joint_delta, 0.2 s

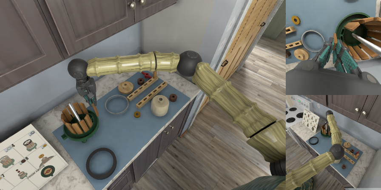R joints 93 21 90 74 92 93 -92, 885 -17 223, -1 -2 -100, 57 82 -2, 9. Torso joints 759. Base. Camera 336 187 923, 42 -46 -78, -74 -68 0

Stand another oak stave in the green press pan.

R497471506474495501500491 T499 B500500500
